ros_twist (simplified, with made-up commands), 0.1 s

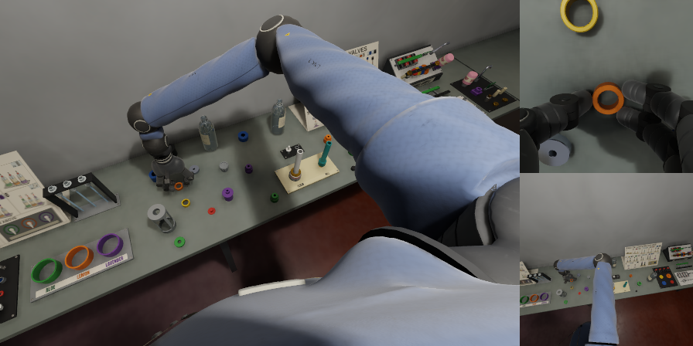R 717 100 23, 0 0 -100, 22 98 0, 27, tips 0 -26 177, 15 25 178, -15 22 178. Base. Head -21 57. Camera 124 -28 890, 51 -19 -84, -36 -93 0

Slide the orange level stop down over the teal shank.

twist: {linear: {x: 0.000, y: 0.000, z: 0.000}, angular: {x: 0.00, y: 0.00, z: 0.00}}
gripper: {position: 0.024}
thumb: {thumb_x: 0.000, thumb_y: 0.029, thumb_z: -0.010}
index: {index_x: 0.000, index_y: -0.022, index_z: -0.005}
middle: {middle_x: 0.000, middle_y: 0.000, middle_z: 0.000}
cmd_vel: {linear: {x: 0.000, y: 0.000}, angular: {z: 0.00}}
head: {pan: 0.00, tilt: 0.00}
